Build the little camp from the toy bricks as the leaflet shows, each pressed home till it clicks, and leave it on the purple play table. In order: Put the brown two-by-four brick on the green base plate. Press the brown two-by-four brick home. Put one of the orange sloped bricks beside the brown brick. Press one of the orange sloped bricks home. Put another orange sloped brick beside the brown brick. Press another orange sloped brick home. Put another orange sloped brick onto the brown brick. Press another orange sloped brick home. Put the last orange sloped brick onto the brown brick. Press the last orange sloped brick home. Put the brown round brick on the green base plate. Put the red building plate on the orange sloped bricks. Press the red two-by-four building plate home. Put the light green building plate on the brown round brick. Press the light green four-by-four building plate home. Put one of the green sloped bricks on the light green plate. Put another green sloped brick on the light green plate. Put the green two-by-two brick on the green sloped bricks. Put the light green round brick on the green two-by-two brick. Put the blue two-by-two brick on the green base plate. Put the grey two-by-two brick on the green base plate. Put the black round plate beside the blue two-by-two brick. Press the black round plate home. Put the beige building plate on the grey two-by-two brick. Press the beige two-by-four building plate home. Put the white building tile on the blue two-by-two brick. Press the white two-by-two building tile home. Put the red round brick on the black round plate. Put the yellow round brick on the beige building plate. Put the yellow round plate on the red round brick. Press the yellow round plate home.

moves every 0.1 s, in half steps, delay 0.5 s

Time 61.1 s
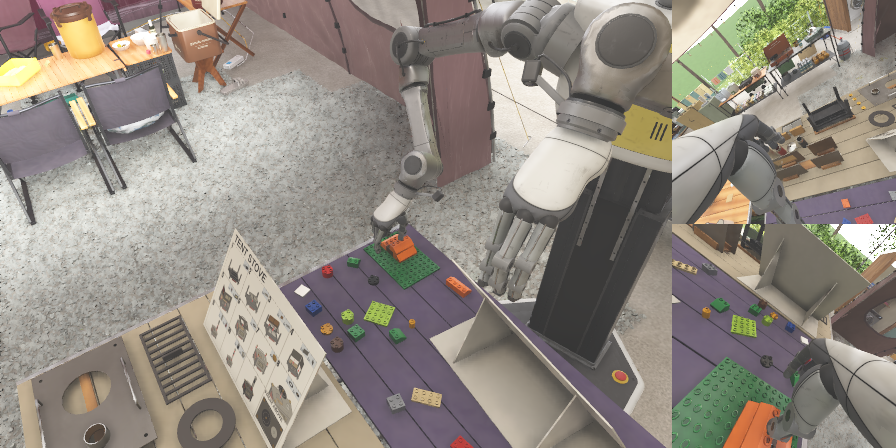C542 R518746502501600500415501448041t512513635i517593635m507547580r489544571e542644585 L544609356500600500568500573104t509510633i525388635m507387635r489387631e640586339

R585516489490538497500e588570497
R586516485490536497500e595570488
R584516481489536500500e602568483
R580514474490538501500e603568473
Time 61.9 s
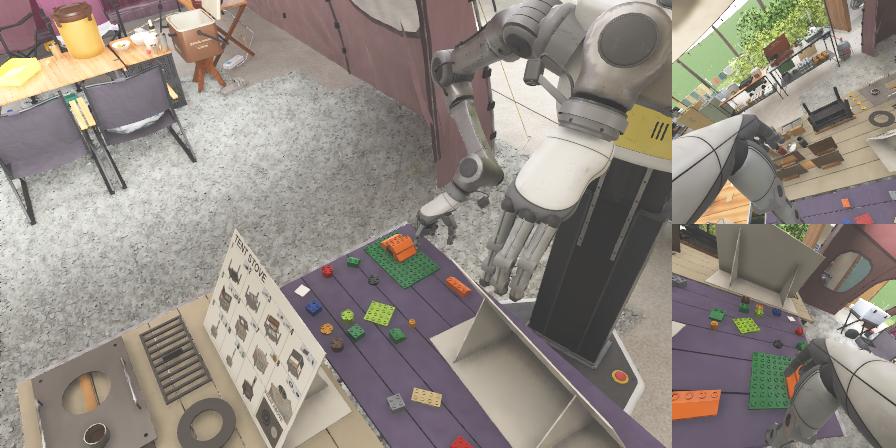C542 R550747497501599485400500493050t511505634i517596635m507547580r489544571e570663588 L544609356500600500568500573104t509510633i525388635m507387635r489387631e641586339

R516496456498538501500
R508494461498538501500
R505492466498538501500
R502492470498538501500e542536426
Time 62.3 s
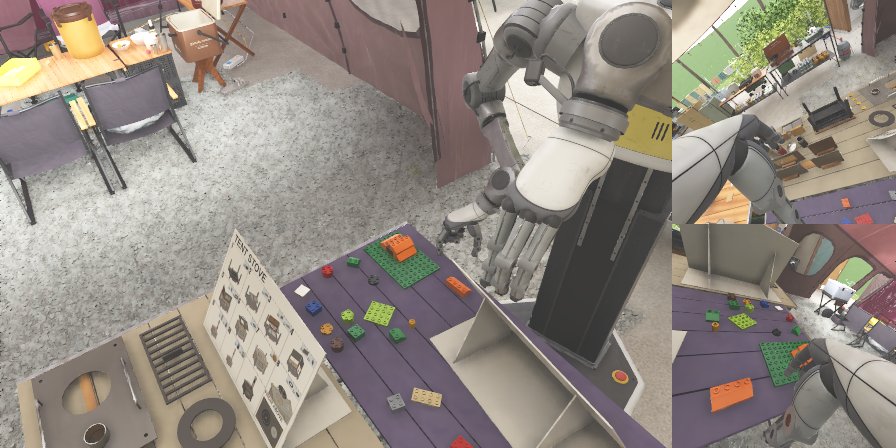C542 R563749489496598479402500521050t511505634i517596635m507547580r489544571e591677580 L545609356500600500568500573104t509510633i525388635m507387635r489387631e640586339

R501494472500540500500e537534424
R499494473500538500500e534530422
R500492475501536502500e531524426
R502494480501530502500
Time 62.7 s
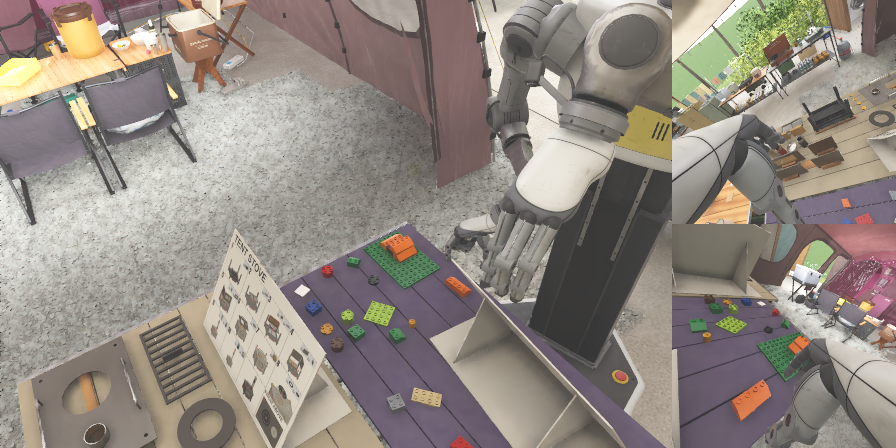C542 R566748480489597480412500548050t511505634i517596635m507547580r489544571e606688565 L545609355500600500568500573104t509510633i525388635m507387635r489387631e640586339

R500496487500522500500
R500498494500512500500
hold
hold
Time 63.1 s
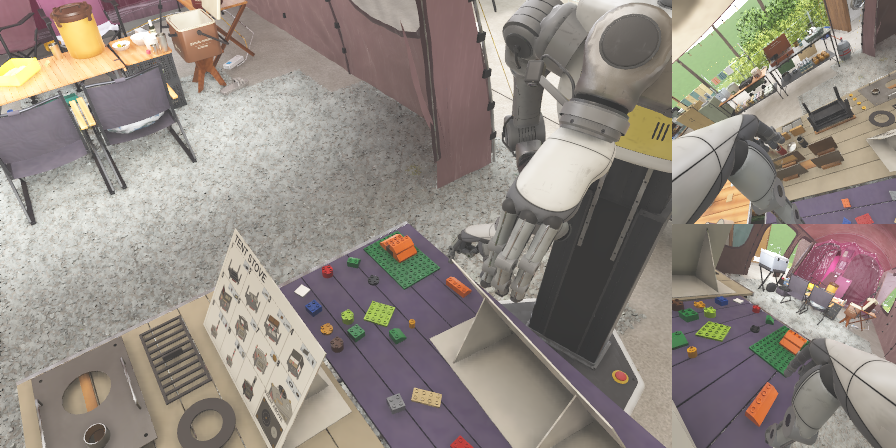C542 R566747474484597483429500570050t511505634i517596635m507547580r489544571e614694550 L545609355500600500568500573104t509510633i525388635m507387635r489387631e640586339

hold
hold
R501500502
hold
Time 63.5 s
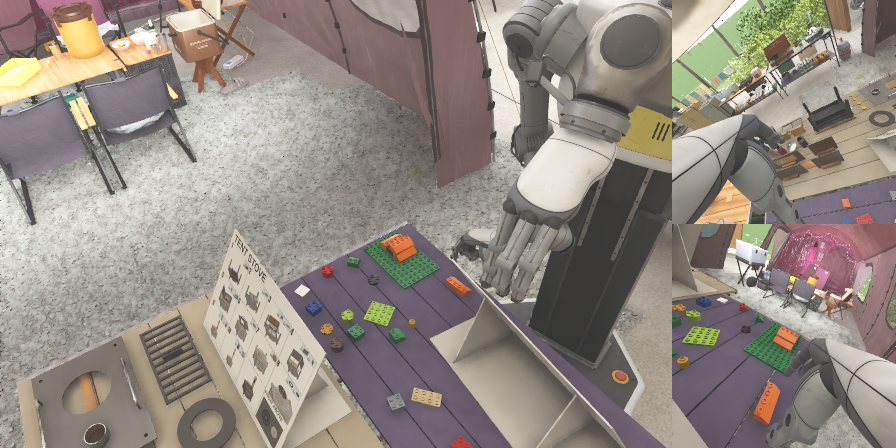C542 R565746471481597486439500580050t511505634i517596635m507547580r489544571e619697540 L545609355500600500568500573104t509510633i525388635m507387635r489387631e640586339

R499500503
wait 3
R492516503t500501500i500499500
R482532504
R480542505t500505500i500496500r500500499
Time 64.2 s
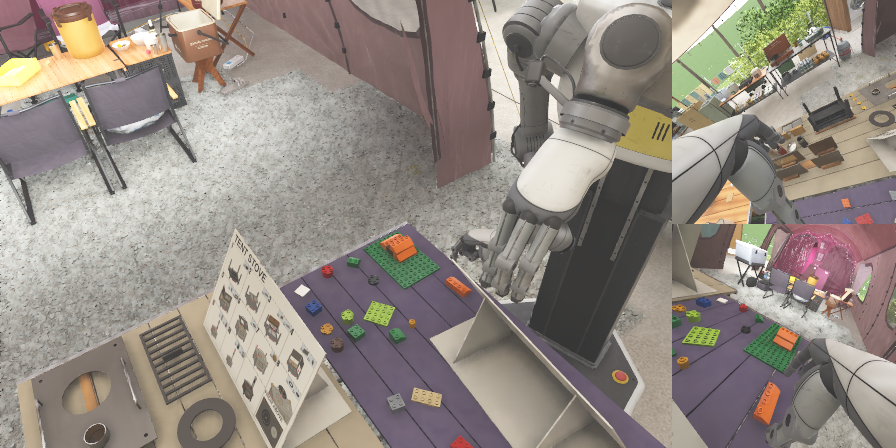C542 R565746472481597486439500580050t511505634i517596635m507547580r489544571e618697540 L545609355500600500568500573104t509510633i525388635m507387635r489387631e640586339

R485544505t500501500i499499500r500499500e482504502
R491538505
R497530503t500501500i500498500r500500501
R501522502t501505500i500494500
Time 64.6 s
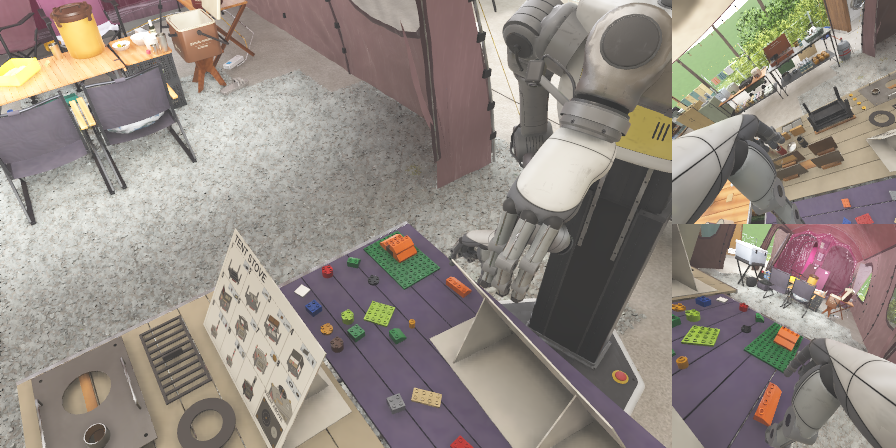C542 R564748472481597486439500579050t511506634i517596635m507547580r489544571e618697540 L545609355500600500568500573104t509510633i525388635m507387635r489387631e640586339

R503516501t501509500i500491500
Rt501504500i500495500
Rt500501500r500500499
Rt500507500i501491500m500500498r500500498
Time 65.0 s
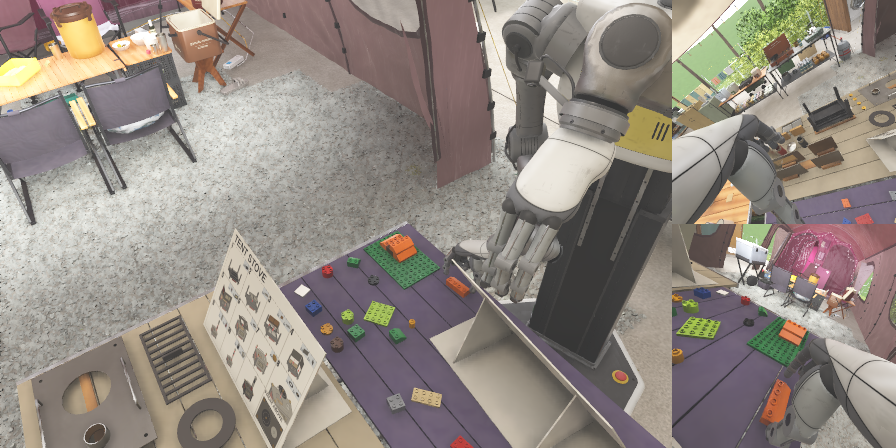C542 R561757473481597486439500580047t512508634i516594635m507547580r489543571e615698540 L545609355500600500568500573104t509510633i525388635m507387635r489387631e640586339

R500500500t501514499i502485498m500500496r500500497
Rt501517499i502483498r500500497
Rt501518498i501483498m500500497r500500497
Rt501518498m500500497r500500497
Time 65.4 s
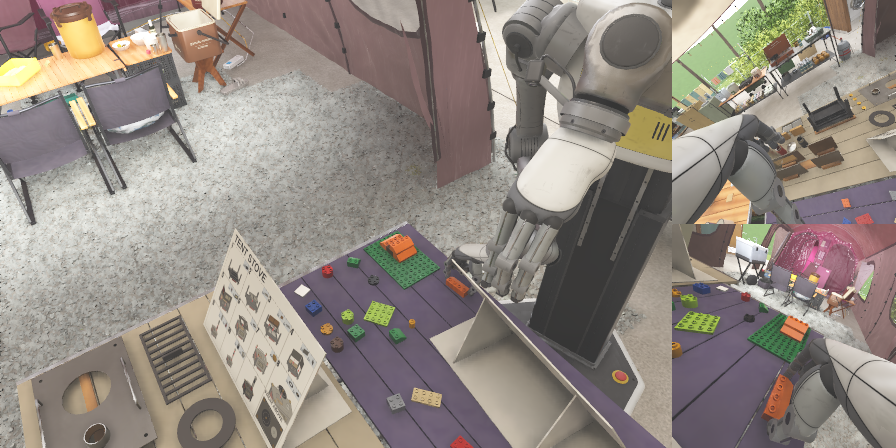C542 R561760472481597486439500580040t512512634i516589636m507547580r489543572e615698540 L545609355500600500568500573104t509510633i525388635m507387635r489387631e640586339

Rt501518498i501483498m500500497r500500497
Rt501518498m500500497r500500497
Rt501518498m500500497r500501497
R501496502498498501500t501518498m500500497r500501497
R498480505498496501500t501518498m500500497r500501497
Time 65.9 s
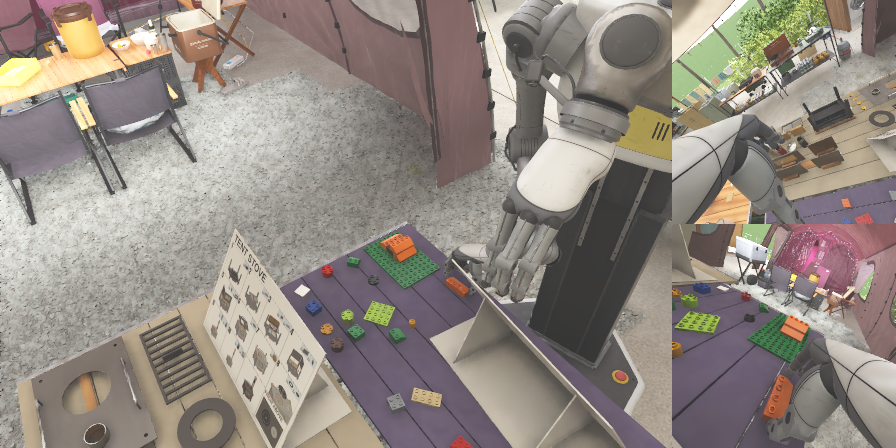C542 R561760472481597486439500579038t512513634i517587635m507547576r489543568e615698540 L545609355500600500568500573104t509510633i525388635m507387635r489387631e640586339

R491464512500490500500t501518498m500501497
R482460521500480500500t501518498r500501499e475490543
R472462529500470500500t501518498r499502499e458484563
R467468533500466500500t501518498e449478573
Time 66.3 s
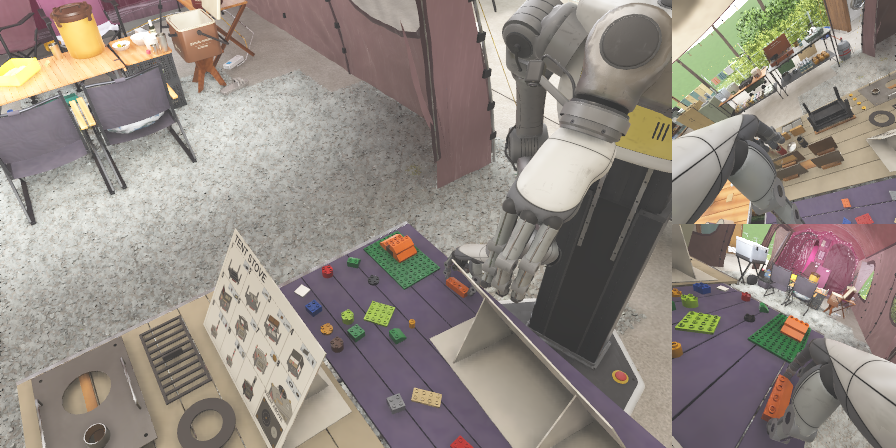C542 R561760472481597485439500579038t512513634i516587635m507548572r489544564e615698540 L545609355500600500568500573104t509510633i525388635m506387635r489387631e640586339

R466472535500464500500t501518498e446472576
R464476538500462500500t501518498e443464579
R464476538498462501500t501518498e440458578
R464478536499464503500t501518498e437452575
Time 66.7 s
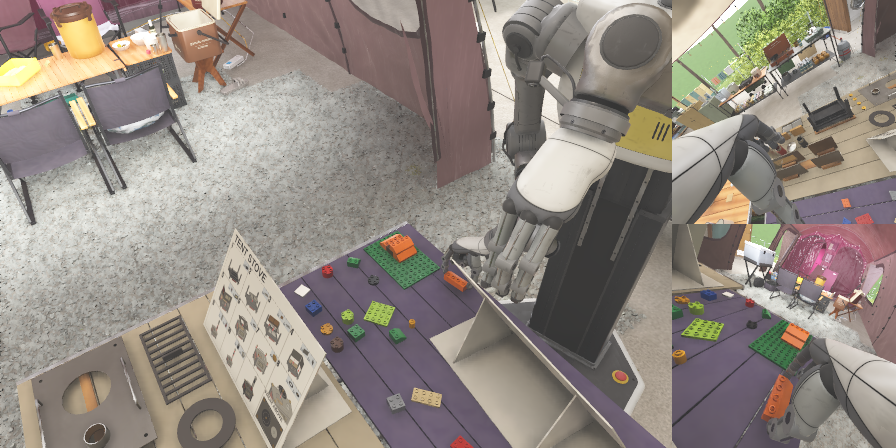C542 R559754474482597484433500574039t512513634i516587635m507548568r489545561e613696545 L545609355500600500568500573104t509510633i525388635m507387635r489387631e640586339

R466480535500464500500t501518498e434446572
R464480536500462500500t501518498e431438571
R464484538498462501500t501518498e431430569
R465490540498462501500t501518498e431422564
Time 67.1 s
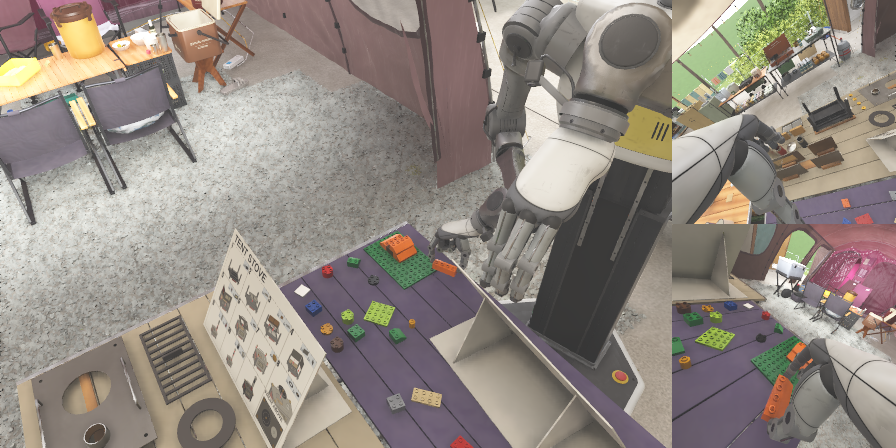C542 R552748481487597480416500554039t512513634i517587635m507549568r489547560e602690562 L545609355500600500568500573104t509510633i525388635m507387635r489387631e640586339

R466494542500464500500t501518498e432420555
R464494542500464500500t501518498e434418548
R466496542500464500500t501518498e436416541
R465496540498462501500t501518498
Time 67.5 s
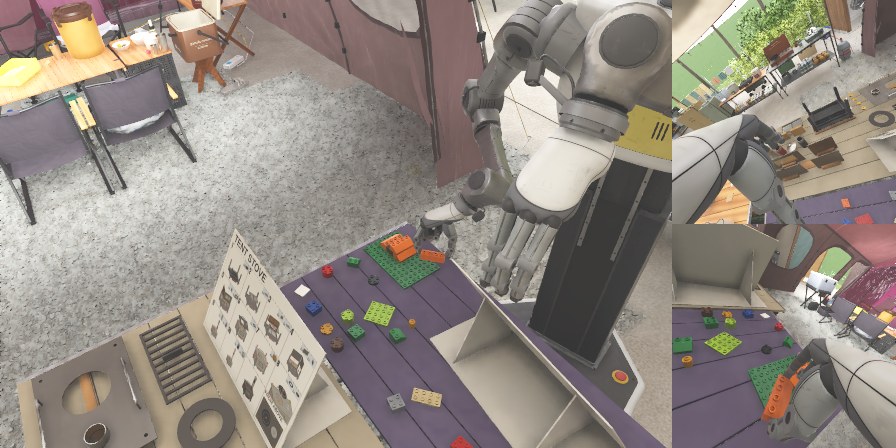C542 R544744489493597477404500530039t512513634i517587635m507549568r488547560e588679577 L545609355500600500568500573104t509510633i525388635m507387635r489387631e640586339

R465496540499462503500t501518498
R465496540500464500500t501518498
R467498539500464500500t501518498
R466502537498464501500t501518498e470448511
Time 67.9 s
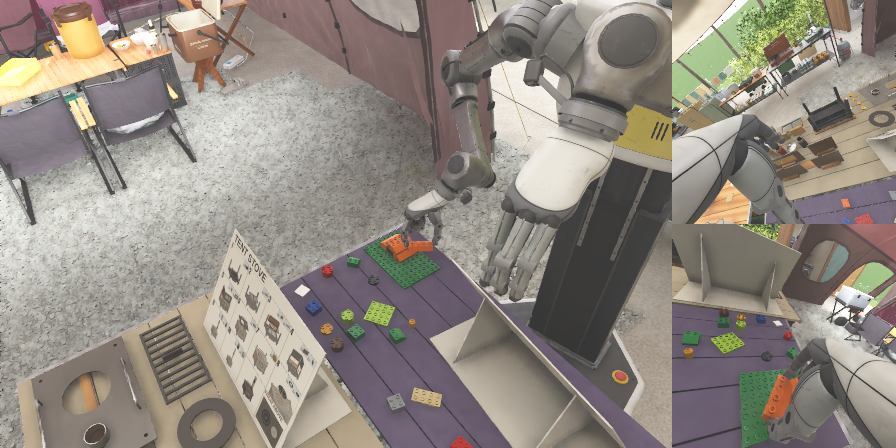C542 R537743497500597476400500503039t512513634i517587635m507549568r488547560e574662590 L545609356500600500568500573104t509510633i525388635m507387635r489387631e640586339

R469508538500464500500t501518498e481464507
R471518533500468500500t501518498e499492503
R479530526500476500500t501518498
R490536514500488500500t501518498
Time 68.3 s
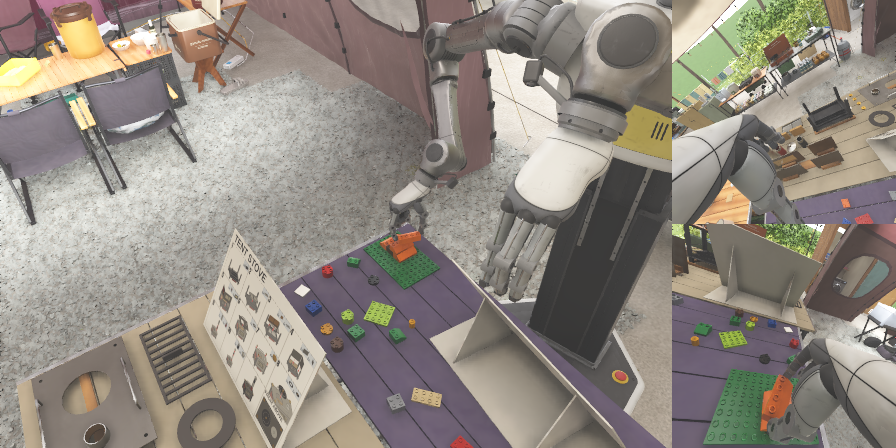C542 R530742506506597477403500475039t512513634i517587635m507549568r488547560e564646596 L544609356500600500568500573104t509510633i525388635m507387635r489387631e641586339

R499532504500496500500t501518498
R502518499t501518498
Rt501518498
Rt501518498
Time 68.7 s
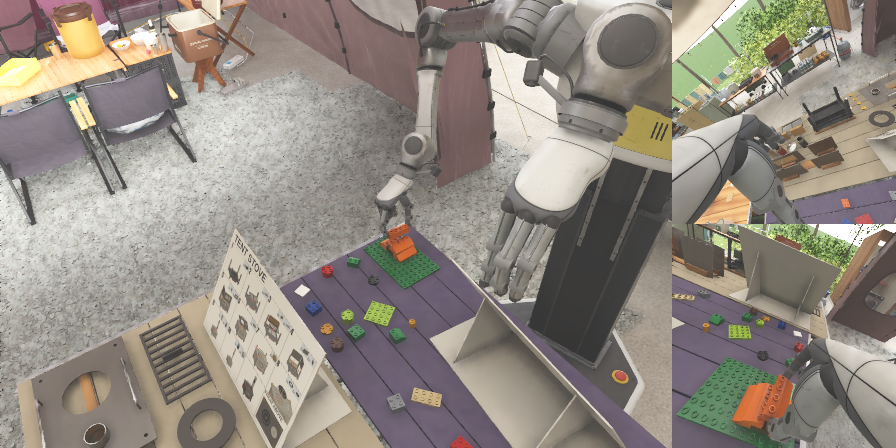C542 R523744513511597479411500454039t512513634i517587635m507549568r488547560e560638598 L544609356500600500568500573104t509510633i525388635m507387635r489387631e641586339

Rt501518498
Rt501518498
Rt501518498
R504496501t501518498
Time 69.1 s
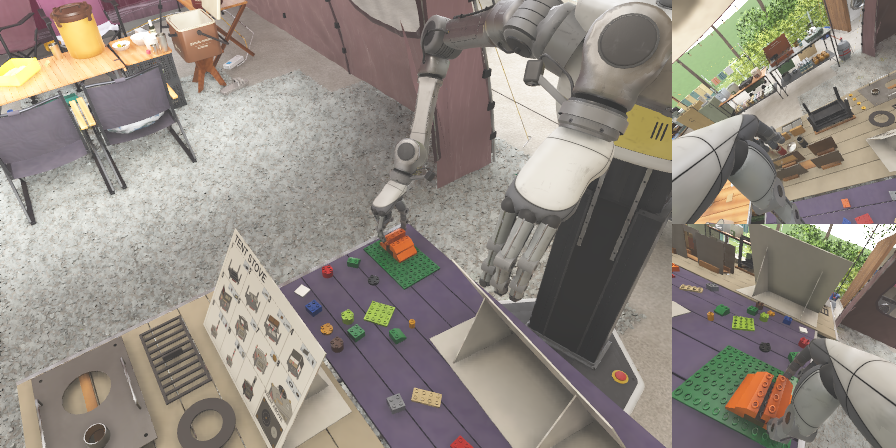C542 R521751515513597480416500446039t512513634i517587635m507549568r488547560e564644597 L545609356500600500568500573104t509510633i525388635m507387635r489387631e641586339

Rt501518498
Rt502518498
Rt502518498
Rt502518498
Rt502518498
R503500497498500501500t502518498
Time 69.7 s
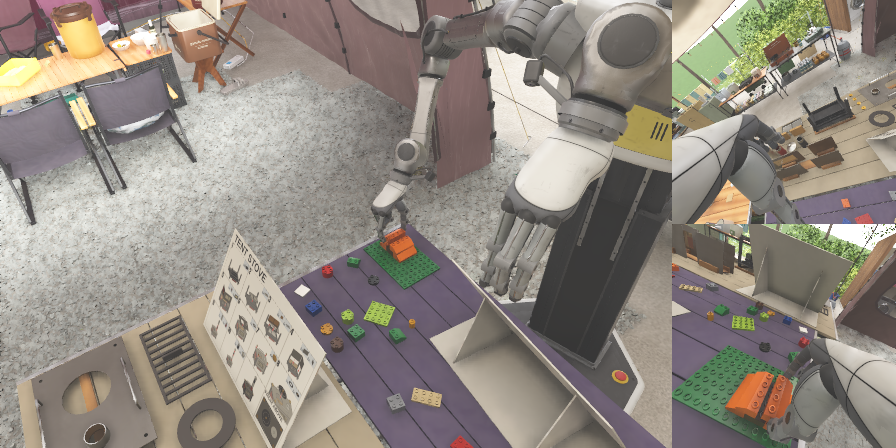C542 R521751515513597480416500446039t512513634i517587635m507549568r488547560e564644597 L544609356500600500568500573104t509510633i525388635m507387635r489387631e641586339

R504502494496502499500t502518498
R504506494t502518498
R506508498t502518498
R502506499t502518498
R499502496t502518498
R501502496t502517498
R507502495t502517498
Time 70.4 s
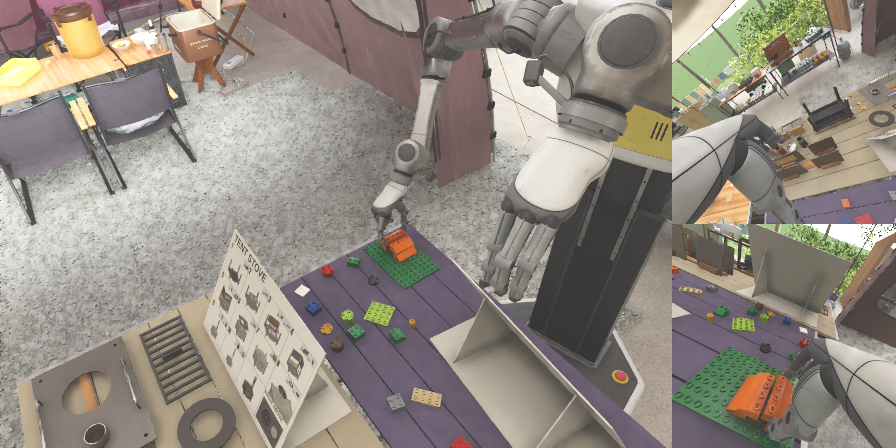C542 R522751514513597478415500447039t512513634i517587635m507549568r488547560e565646597 L544609356500600500568500573104t509510633i525388635m507387635r489387631e641586339

R510502499t502518498
R510502503t502517498
R505502507
R500502506
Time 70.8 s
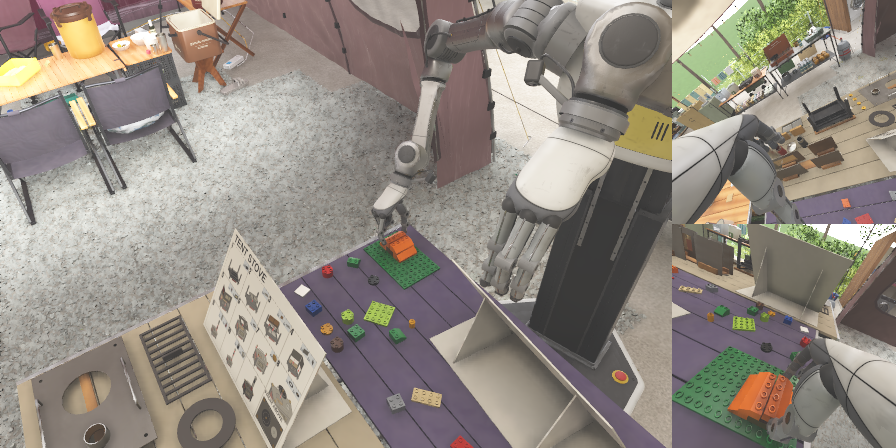C542 R522752514513597478415500447039t512513634i517587635m507549568r488547560e566647596 L545609356500600500568500573104t509510633i525388635m507387635r489387631e641586339

R497502503
R499502498
hold
hold
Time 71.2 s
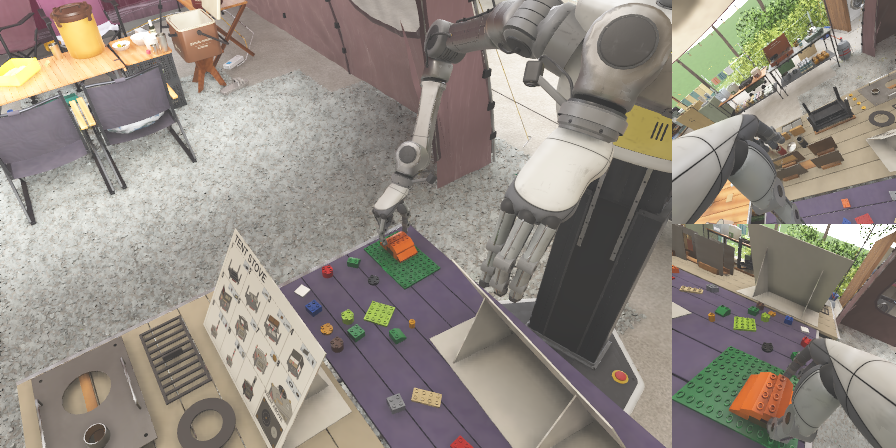C542 R522753514513597478415500447038t513514634i517588635m507549568r488547560e566647596 L544609355500600500568500573104t509510633i525388635m507387635r489387631e640586339

hold
hold
R504500499t501509499i500491499
R504498499t500500499i500499500
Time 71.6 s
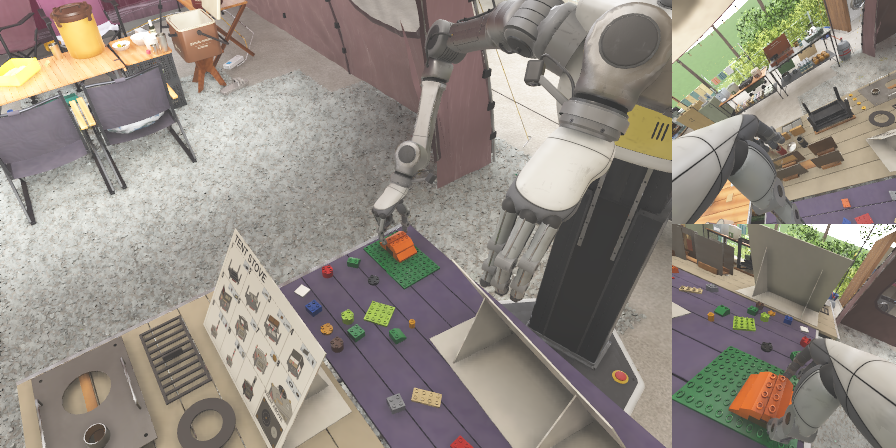C542 R522753514514597478415500447039t512513634i517587635m507549568r488547560e566647596 L545609356500600500568500573104t509510633i525388635m507387635r489387631e640586339

Rt500499500i500501500
R502494499
R502476499t500500501i500501500
R501460497t500499500i500501500
R495468491506500504500t499498500i500503500e443456494
R485484482514500510500e417466476
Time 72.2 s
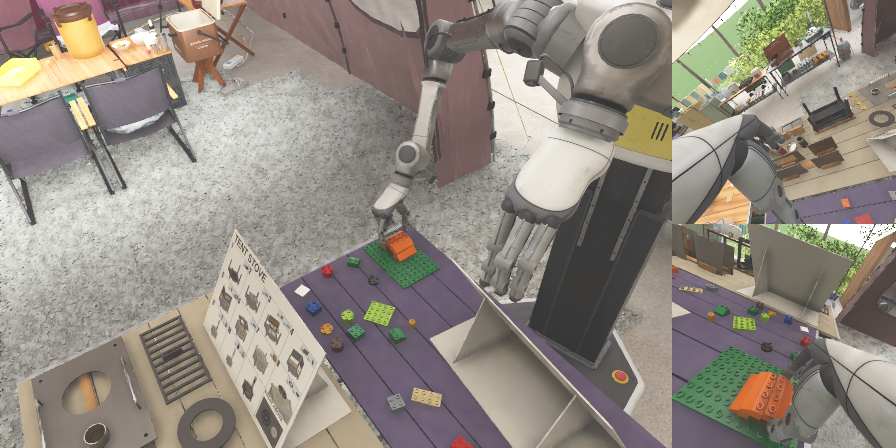C542 R522752514513597478415500447040t512512633i516588635m507549568r488547560e566647596 L544609356500600500568500573104t509510633i525388635m507387635r489387631e640586339

R476494474522500514500i500503500m500499504r500498504
R476500473524500513500m500498507r501497507
R479500476524500513500m500498508r501497507
R485502480519500512500m500500507r500499506
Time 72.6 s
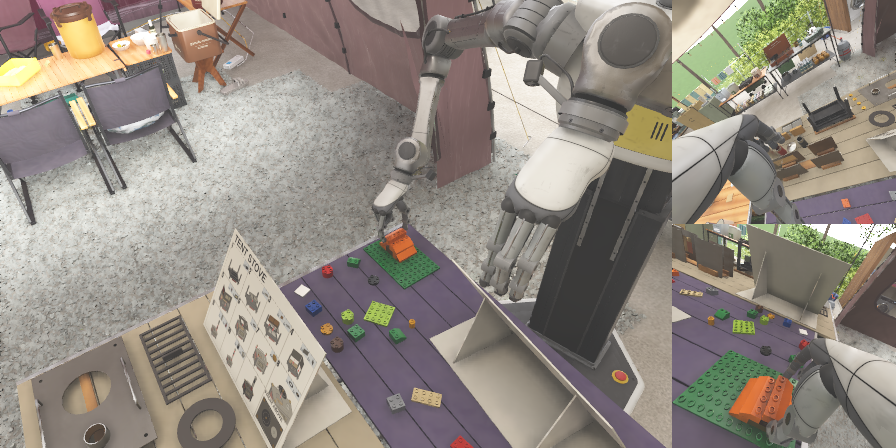C542 R522748514513597478415500447043t512510634i516589635m507549568r488547560e564643597 L545609356500600500568500573104t509510633i525388635m507387635r489387631e641586339

R492508490512500509500m500501505r500500504
R499512496505498502500
R502516499m500500502
R503522501r500500501
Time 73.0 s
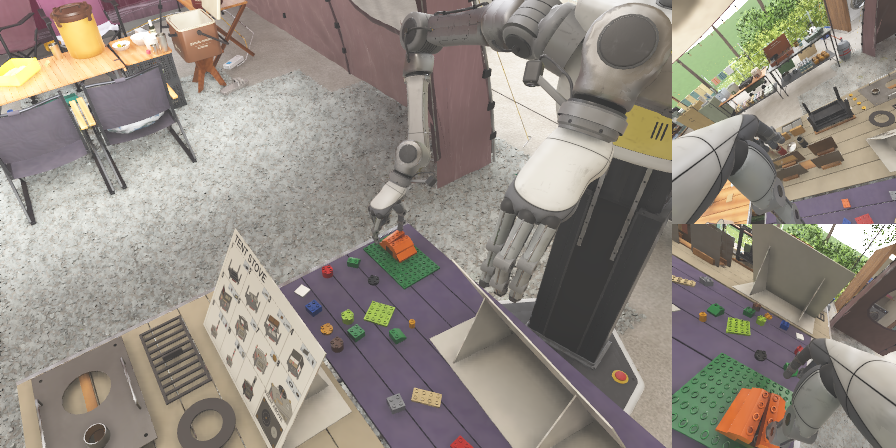C542 R517747509506599490415500447045t512509634i516593635m507547572r489544564e547638591 L544609355500600500568500573104t509510633i525388635m507387635r489387631e641586339

R503528503t500501501
R505534502t500502501
R506540504e523540498
R506546504t500503501e530546500
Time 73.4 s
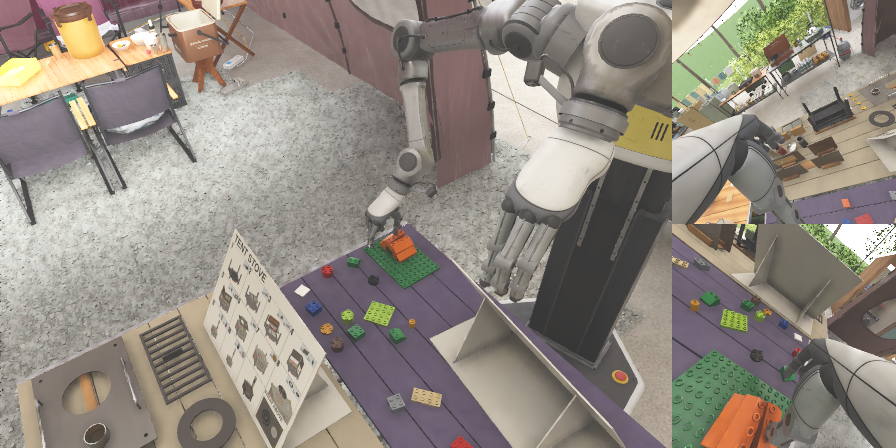C542 R514748507500600500415500447045t512508634i516593635m507547579r489543570e542641587 L545609356500600500568500573104t509510633i525388635m507387635r489387631e641586339

Re537550504
R497502503500500500500t500504502 L495500504
hold
Rt500500501
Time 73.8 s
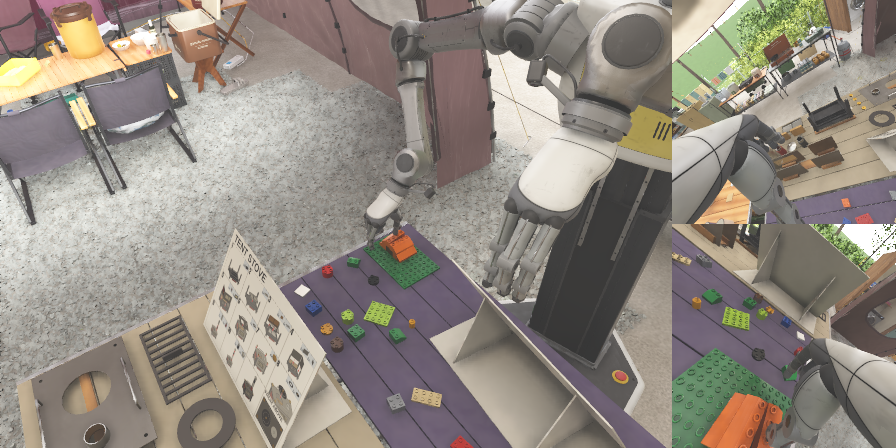C542 R514749507503600503416504446047t511507633i516593635m507547580r489543571e540640585 L545609355500600500568500573104t509510633i525388635m507387635r489387631e640586339

Rt500499500
Rt500499500
Rt500499499
Rt500498499
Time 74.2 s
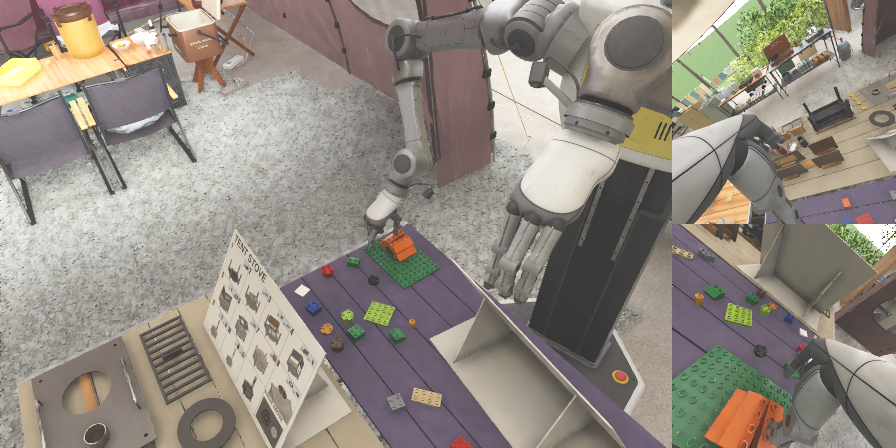C542 R514749508508599507416510447044t512510634i516593635m507547580r489543571e536638583 L545610355500600500568500573104t509510633i525388635m506387635r489387631e641586339

hold
R502498499
R504494499
R504492499
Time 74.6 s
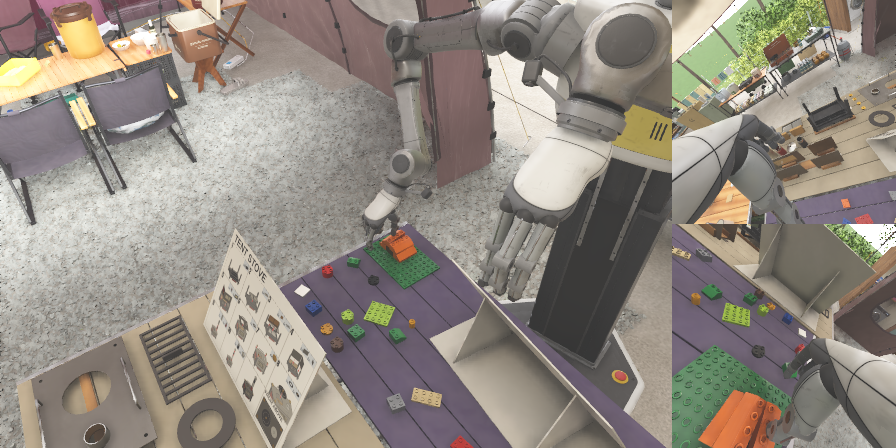C542 R513749507505600505416507446044t512510635i516593635m507547580r489543571e538639584 L545609356500600500568500573104t509510633i525388635m507387635r489387631e641586339

R502490499
R499490498497500503500t500501500
R498490494494500506500
R499494492493500509500
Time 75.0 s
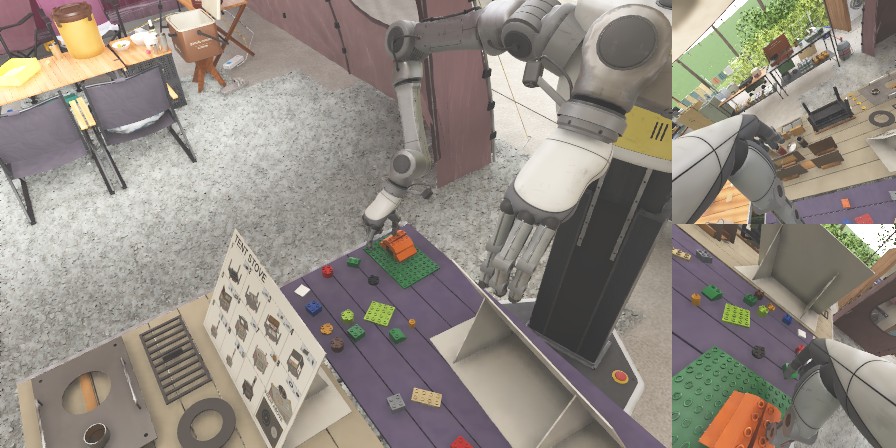C542 R513750507505600504416506446046t512508634i516593635m507547580r489543571e539639584 L544609355500600500568500573104t509510633i525388635m507387635r489387631e641586339

R499500490493500509500
R497506492
R501512497 L504498501
R502516499
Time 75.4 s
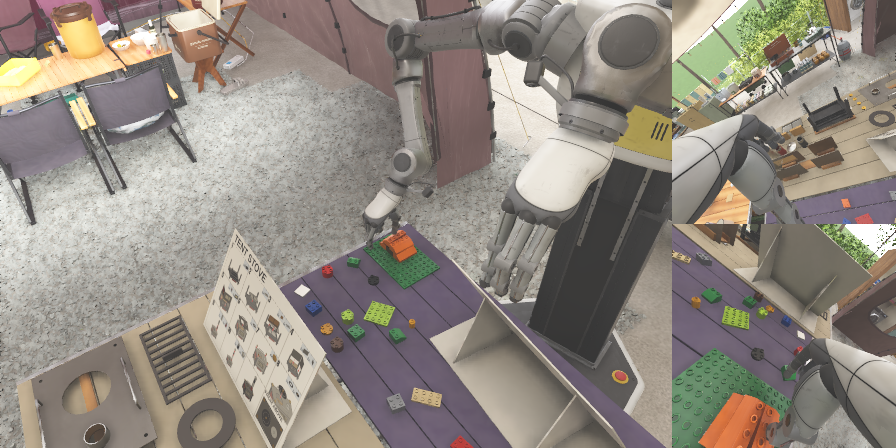C542 R513748507504600503416505446046t512508633i516593635m507547580r489543571e539639585 L544609355500600500568500573104t509510633i525388635m507387635r489387631e641586339

R503522501t500501501
R503528503t500502501e509524495
R503536503e516532497
R506542504e525542498
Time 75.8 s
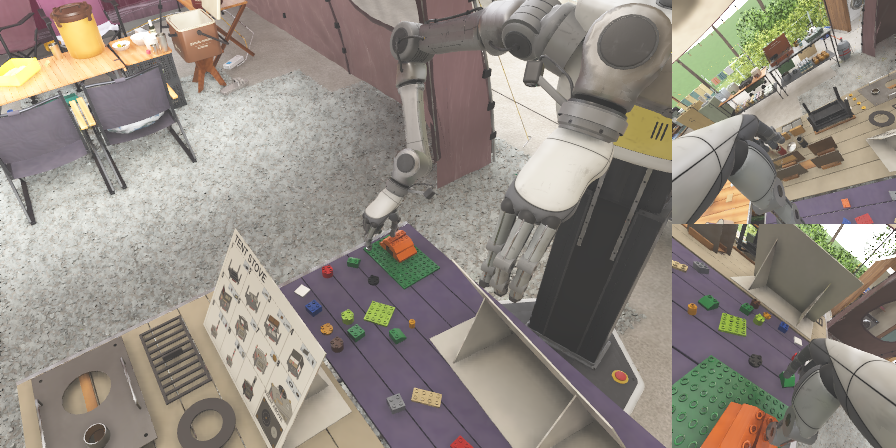C542 R512748505499600499416498446045t512508633i516593635m507547580r489543571e542642586 L544609356500600500568500573104t509510633i525388635m507387635r489387631e641586339

R506548504t501504502
R506548504
R497502503500500500500 L495500504
Rt501504502
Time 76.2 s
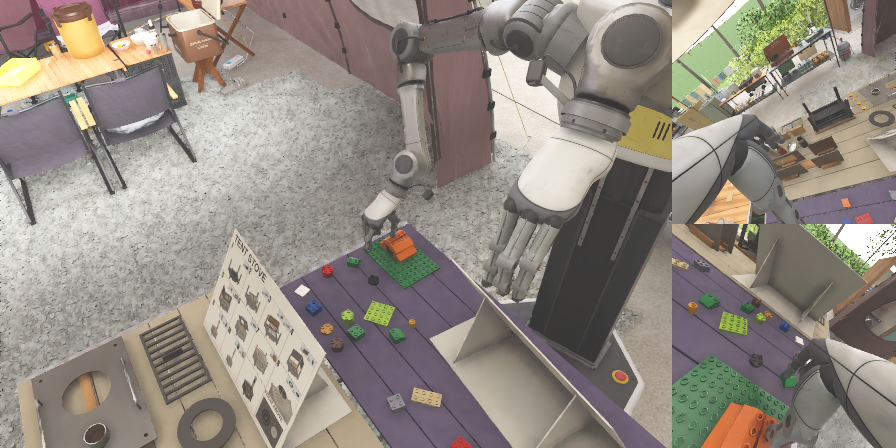C542 R512748504500600500416500446047t511507633i516593635m507547580r489543571e540642585 L545609355500600500568500573104t509510633i525388635m507387635r489387631e640586339

Rt500500501
Rt500499500
Rt500499499
Rt500498499
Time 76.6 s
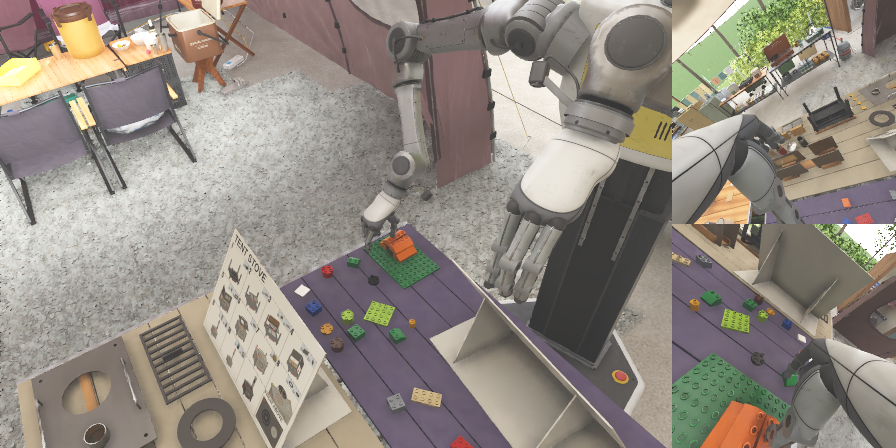C542 R512749504503600503416504446047t511507633i516593635m507547580r489543571e538641583 L546609355500600500568500573104t509510633i525388635m507387635r489387631e640586339

R502498499t500497499
R502494499
R503482501
R506476504
